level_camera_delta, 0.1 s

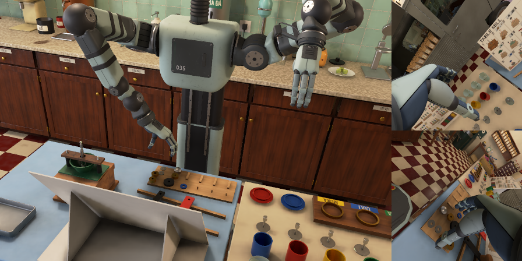R -81 676 1013, 0 100 1, 97 0 -26, 76, tips 12 -7 104, 18 79 105, 4 84 105, -11 84 102. L 262 331 761, 0 100 0, 25 0 97, 81, tips 13 10 103, 18 -89 104, 3 -89 105, -11 -90 102. Base. Camera 776, 3 51 86, 100 -6 0

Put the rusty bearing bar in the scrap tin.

R473470485500501500482t500510500i500490500m500489500r500489500 L500500501500500500500 B500500500
